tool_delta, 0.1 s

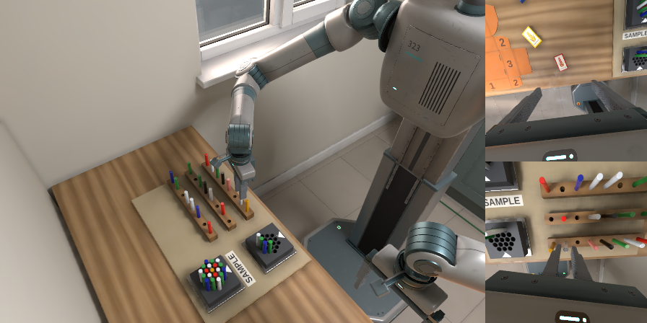R -10 947 745, 0 100 1, -40 -1 92, 26. L 304 777 290, 0 100 0, -58 0 81, 128. Base. Camera 1049, 0 73 68, 100 1 0

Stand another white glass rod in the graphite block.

R500500500500500500474 L500500500 B500500500
